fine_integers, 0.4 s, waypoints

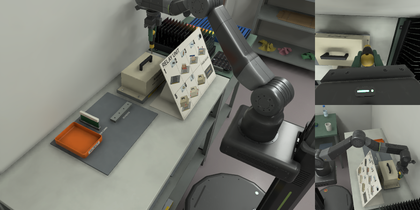R 730 -261 200, -1 0 -100, 12 -99 0, 31. Base. Camera 74 901 934, 34 -66 -68, -87 -50 5
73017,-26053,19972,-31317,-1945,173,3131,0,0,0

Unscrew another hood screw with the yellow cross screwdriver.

73052,-26282,20034,-29343,11142,159,2203,3,0,-1
